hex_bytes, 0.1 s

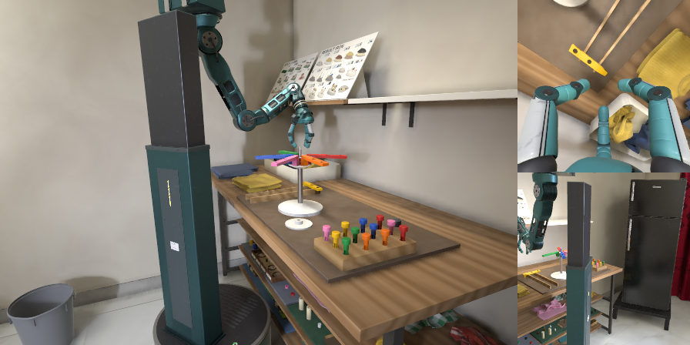R 193 168 1333, -1 100 0, -49 0 87, 50, tips 0 -33 153, 29 17 152, -29 17 152. Base. Camera 401, -1 21 98, 100 3 0

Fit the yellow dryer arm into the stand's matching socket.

7ED7C49218117CE962A7D800800800800800800800800800800800800
